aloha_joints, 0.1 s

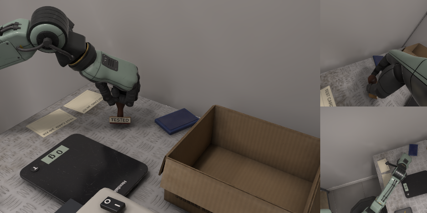R joints -38 6 104 13 -72 8, 457 393 913, -17 24 -96, 81 58 0, 12, tips 19 35 149, 21 78 150, 8 53 83, -13 49 74. Torso joints 731. Camera 913 -157 1352, -44 72 -54, 84 54 2
[-0.655, 0.100, 1.823, 0.228, -1.255, 0.140, 0.10, 0.019, 0.035, 0.149, 0.021, 0.078, 0.150, 0.008, 0.053, 0.083, -0.013, 0.049, 0.074, 0.731]

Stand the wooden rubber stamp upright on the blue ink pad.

[-0.563, 0.094, 1.797, 0.409, -1.234, 0.100, 0.00, 0.020, 0.039, 0.148, 0.021, 0.073, 0.149, 0.008, 0.053, 0.083, -0.013, 0.049, 0.074, 0.731]
